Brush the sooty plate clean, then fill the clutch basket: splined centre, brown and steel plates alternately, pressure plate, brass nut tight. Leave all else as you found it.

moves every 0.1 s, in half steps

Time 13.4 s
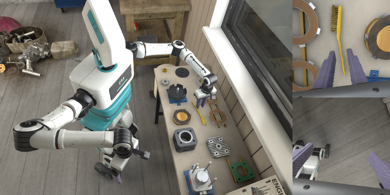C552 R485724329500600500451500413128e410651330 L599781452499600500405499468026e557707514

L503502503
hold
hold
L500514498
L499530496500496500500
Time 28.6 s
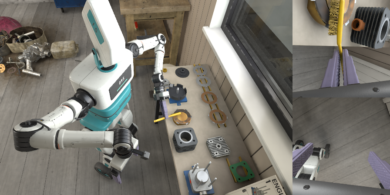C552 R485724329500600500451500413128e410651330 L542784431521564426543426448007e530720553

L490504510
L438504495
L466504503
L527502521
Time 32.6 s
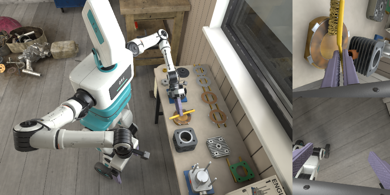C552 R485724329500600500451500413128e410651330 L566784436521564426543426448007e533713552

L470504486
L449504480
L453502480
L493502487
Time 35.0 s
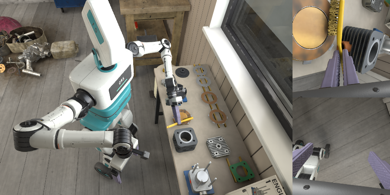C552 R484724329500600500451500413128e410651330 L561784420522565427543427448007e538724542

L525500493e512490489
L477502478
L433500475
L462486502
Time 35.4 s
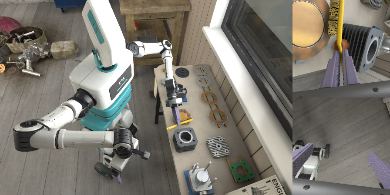C552 R485724329500600500451500413128e410651330 L557784416521564427543426448007e539727540

L519470533
L549462549
L552462552
L550462553
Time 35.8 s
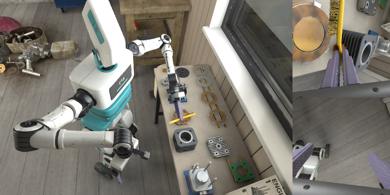C552 R485724329500600500451500413128e410651330 L564777425521564426543426448007e537717547

L545464548
L529478529
L510494510
hold
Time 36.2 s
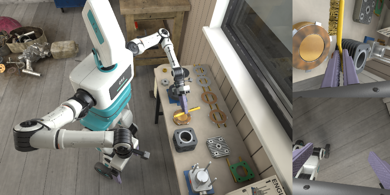C552 R485724329500600500451500413128e410651330 L571772432521564426543426448007e535710551

hold
L482504504
L463508508
L442514515
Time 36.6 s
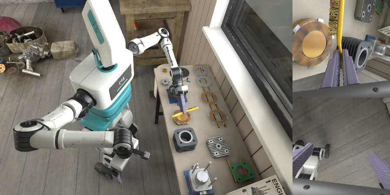C552 R485724329500600500451500413128e410651330 L567773433521564426543426448007e533710553

L424520518
L418522520
L420522517
L437522513
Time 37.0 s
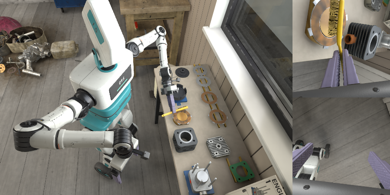C552 R485724329500600500451500413128e410651330 L550778437521564426543426448007e528709557

L459524509
L478530505
L497532503
L522522506
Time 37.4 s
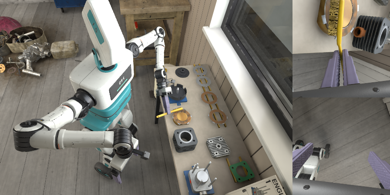C552 R485724329500600500451500413128e410651330 L544784438521564426543426448007e527711557

L532508505
L485504499
L439504491
L473502498
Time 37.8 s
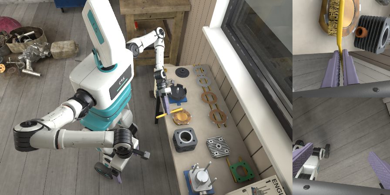C552 R485724329500600500451500413128e410651330 L542785438522564426543426448007e527712557

L537502512
L573502523
L566502521
L502502502
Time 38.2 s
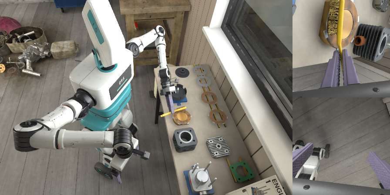C552 R485724329500600500451500413128e410651330 L552784441521564426543426448007e527708558

L446502485
L475502489
L539502502
L573502509e513486493
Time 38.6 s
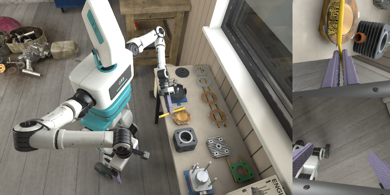C552 R484724329500600500451500413128e410651330 L550784440521564426543426448007e528710557

L570502510e515484493
L524502499e507500494
L475502487e503510495
L451502480e500518498
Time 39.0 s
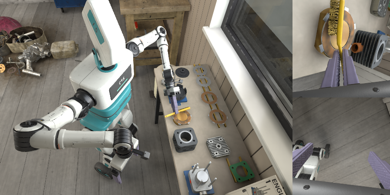C552 R485724329500600500451500413128e410651330 L556784440522564427543426448007e529709556

L455502479e503518493
L500502492e505506495
L547502502
L569502508
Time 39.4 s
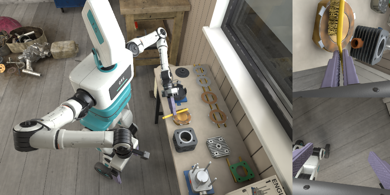C552 R484724329500600500451500413128e410651330 L556784437521564426543426448007e530711555

L565502506
L520502498
L475502487
L451502480
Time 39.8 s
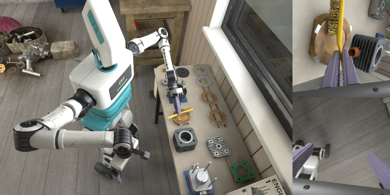C552 R485724329500600500451500413128e410651330 L561784437521564426543426448007e532711554

L455502479
L498500490
L543500501
L565500506
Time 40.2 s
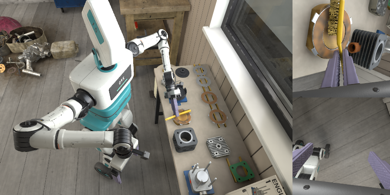C552 R485724329500600500451500413128e410651330 L558785435521564427543426448007e533713553

L554500503
L495502487
L443498471
L469478478
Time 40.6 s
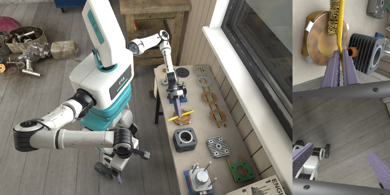C552 R485724329500600500451500413128e410651330 L560784432521565427543426448007e534714551

L527454494
L558444504
L556446504
L533466503
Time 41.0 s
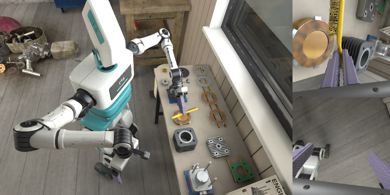C552 R485724329500600500451500413128e410651330 L569774432521565426543427448007e535710551

L513488501
hold
hold
L502502502503506497500
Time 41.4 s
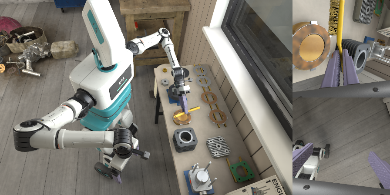C552 R485724329500600500451500413128e410651330 L571772432521564426543426448007e535709551

L507504505507512494500
L512508508509520494500e510490492
L514510509512526491500
L517508511516530490500
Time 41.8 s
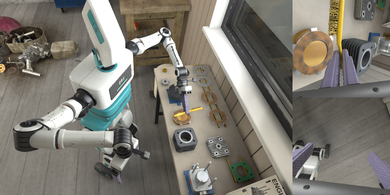C552 R485724329500600500451500413128e410651330 L573774434514568428532428438007e537708549

L517510513516532490500
L517510513516532488500
L517510513516532488500
L519510514516532488500
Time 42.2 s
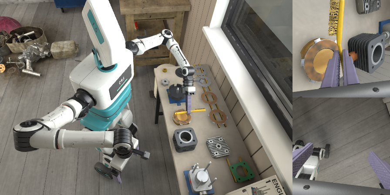C552 R485724329500600500451500413128e410651330 L577776436503576435509435424007e541709545

L519512514516532488500
L519512512516532488500
L519510514516532488500
L519510514516530488500
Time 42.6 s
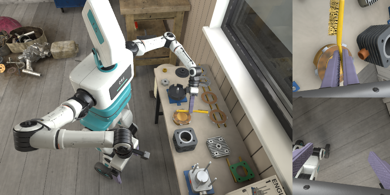C552 R485724329500600500451500413128e410651330 L581778439495583445485445418007e545710539

L519510514516530488500
L522510516516532488500
L522512516516532488500
L522512516516530488500
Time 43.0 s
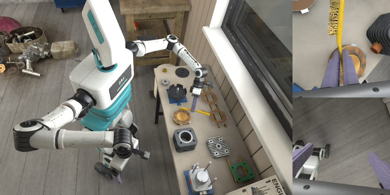C552 R485724329500600500451500413128e410651330 L585781443490590457460457419007e549711533

L522510516516530488500
L521510514516532488500
L522510516516532488500e518490468
L522510516516532488500
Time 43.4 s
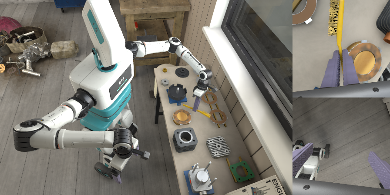C552 R485724329500600500451500413128e410651330 L590783446489595470439470427007e553710526

L524508515516530488500
L524508515516530488500
L522510516516532488500
L519512514516532488500
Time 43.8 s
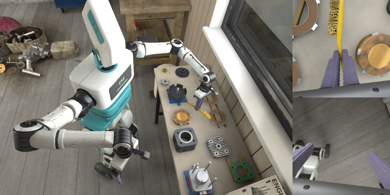C552 R485724329500600500451500413128e410651330 L595785449492598484421484441007e555709519

L519514510516532488500
L517522511516530488500
L512530510514528491500
L508538507510520492500
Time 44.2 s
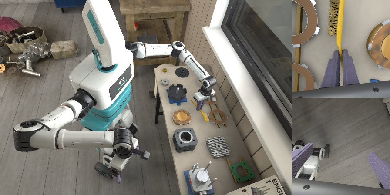C552 R485724329500600500451500413128e410651330 L599790452498600497408497460007e557710514

L503540503507512494500
L500534500
L500522498500502500515
L500512500
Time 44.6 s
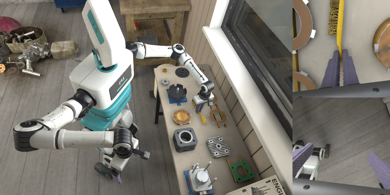C552 R485724329500600500451500413128e410651330 L599797452500600501406500466007e557712512

hold
hold
hold
hold
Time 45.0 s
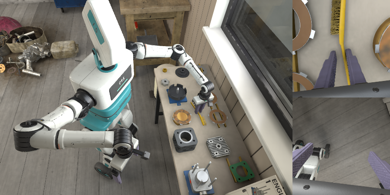C552 R485724329500600500451500413128e410651330 L599798452500600500406500466022e557713511

hold
hold
L500482500
L498460502500500500540e502476510
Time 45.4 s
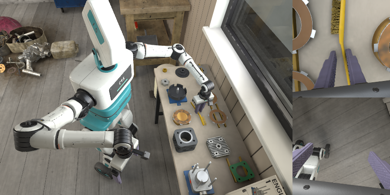C552 R485724329500600500451500413128e410651330 L599795452500600500406500466022e557712512

L488438513500500500540
L477428527500500500540
L463434549500502500540
L450446564500502502540
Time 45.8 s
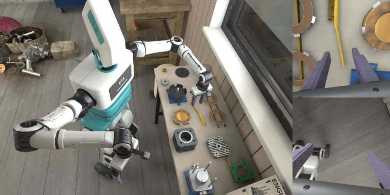C552 R485724329500600500451500413128e410651330 L593781460501600500406501467060e555706522

L444454571500502502531
L442458572500504502500
L440462574
L441466576500502502500
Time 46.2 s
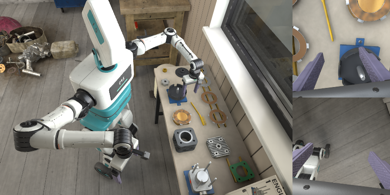C552 R485724329500600500451500413128e410651330 L580772476501600500405501468081e546702540

L439476579500502502500
L437488579500502502500
L437504579500502502500
L439516577500502502500
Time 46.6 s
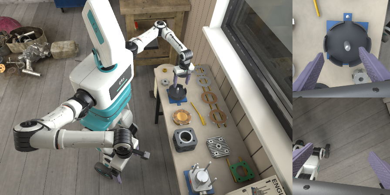C552 R485724329500600500451500413128e410651330 L567770493501600499405501470081e530699556

L439526577502504502500
L441534576
L440538574500502502500e413486543
L444540571e410486538
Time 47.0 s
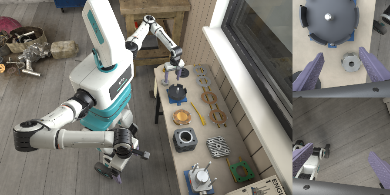C552 R485724329500600500451500413128e410651330 L554778510500600500404500472081e511695568

L450536562500502500500
L458532552
L471522537
L483514524500502502500
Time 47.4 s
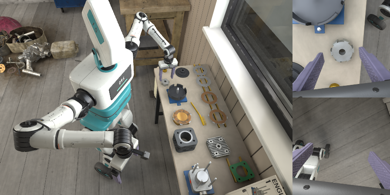C552 R485724329500600500451500413128e410651330 L546783520500600500404500473081e497692572

L492506512
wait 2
L500500500
L500504500
L500518500
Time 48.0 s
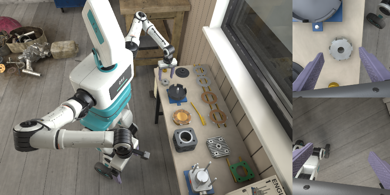C552 R485724329500600500451500413128e410651330 L545784521500600500404500474081e496692572

L500534502
L500546502
L500548500
L500536500
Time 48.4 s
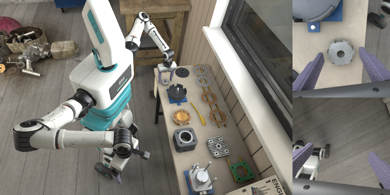C552 R485724329500600500451500413128e410651330 L545793521500600500404500473081e501692571

L500522498
L500510500
hold
hold
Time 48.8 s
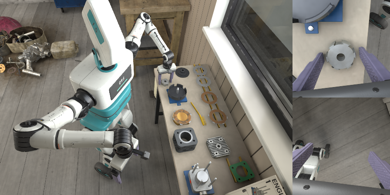C552 R485724329500600500451500413128e410651330 L545796521500600500404500473081e502692570

L500500500500500500460
L502500500500500500460
L502500500500500500460
L500500500
L500500500500500500460
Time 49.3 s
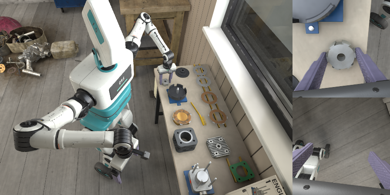C552 R485724329500600500451500413128e410651330 L545796521500600500404500473064e502692570

L500500500500500500490
L500500500500500500490
L500500500500500500490
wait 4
L500482500e485502505
L502462498e477500507
L505440487e484500503
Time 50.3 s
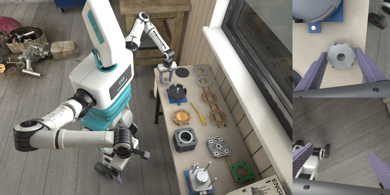C552 R485724329500600500451500413128e410651330 L545791521500600500404500473064e500692571

L515424474e495504503
L529426455
L538438439500500500500
L544448429
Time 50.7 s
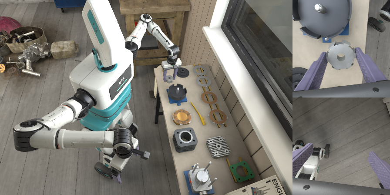C552 R485724329500600500451500413128e410651330 L552776510500600500404500473064e506694570

L545454425
L547460422
L547468422
L538484437
